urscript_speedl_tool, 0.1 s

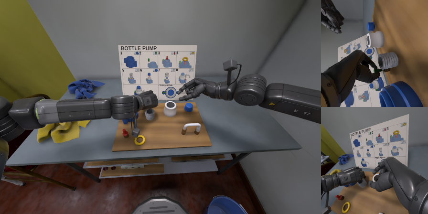R 86 296 359, -82 57 -4, -5 0 100, 13, tips 15 27 125, 15 66 126, 7 44 75, -10 40 66, -21 39 60. L -65 399 413, -25 67 70, -94 0 -33, 3, tips 16 -32 125, 16 -57 126, 6 -45 63, -10 -43 57, -22 -42 51. Base. Head -3 37. Camera 462, 0 71 70, 100 -1 0

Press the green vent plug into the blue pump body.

speedl(in_tool([0.000, 0.000, 0.000, 0.00, 0.00, 0.00]), a=5) # right
rq_move(220) # right
set_thumb([0.000, 0.000, 0.000]) # right
set_index([0.000, 0.000, 0.000]) # right
set_middle([0.000, 0.000, 0.000]) # right
set_ring([0.000, 0.000, 0.000]) # right
set_little([0.000, 0.000, 0.000]) # right
speedl(in_tool([0.018, 0.002, 0.015, 0.00, 0.00, 0.00]), a=5) # left
rq_move(255) # left
set_thumb([0.000, 0.000, 0.000]) # left
set_index([0.000, 0.000, 0.000]) # left
set_middle([0.000, 0.000, 0.000]) # left
set_ring([0.000, 0.000, 0.000]) # left
set_little([0.000, 0.000, 0.000]) # left
set_base([0.000, 0.000, 0.00])
set_head([0.00, 0.00])
